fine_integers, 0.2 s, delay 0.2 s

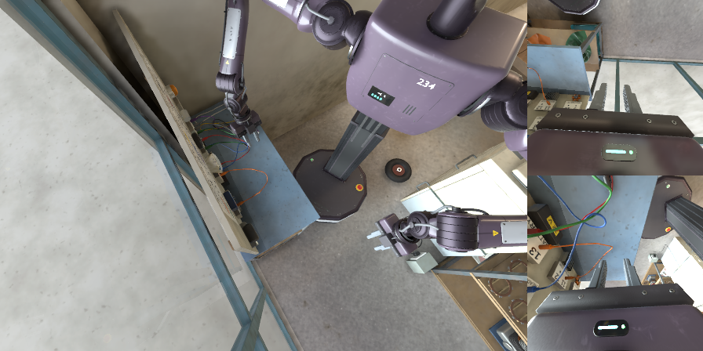R 293 -370 191, 13 36 -92, -94 35 1, 30. L 407 197 284, 26 -14 -96, 48 88 0, 30. Base. Camera 632 -44 1125, -24 -21 -95, -56 83 -4
29300,-37008,19061,-15955,23052,3236,3006,40689,19718,28370,7052,27640,-1071,2983,0,0,0

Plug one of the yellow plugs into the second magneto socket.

23543,-46165,14249,-20097,19481,4498,3006,40663,19664,28394,7052,27636,-1060,2983,-5,-3,-3
